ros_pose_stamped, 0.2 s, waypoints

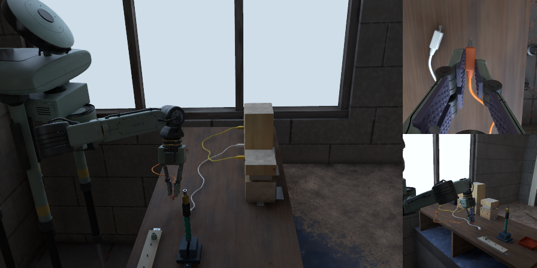R 619 -113 70, 4 -26 -96, -99 -15 0, 11. Base. Camera 1039 -1153 768, -26 87 -41, 96 27 -5
pose: {position: {x: 0.6190, y: -0.1131, z: 0.0697}, orientation: {x: 0.752, y: -0.645, z: 0.101, w: 0.086}}
gripper: {position: 0.0112}
base: {forward: 0.0000, left: 0.0000, turn_left: 0.000}

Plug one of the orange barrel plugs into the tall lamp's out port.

pose: {position: {x: 0.6305, y: -0.0852, z: 0.0747}, orientation: {x: 0.803, y: -0.580, z: 0.108, w: 0.078}}
gripper: {position: 0.0004}
base: {forward: 0.0001, left: 0.0000, turn_left: 0.000}
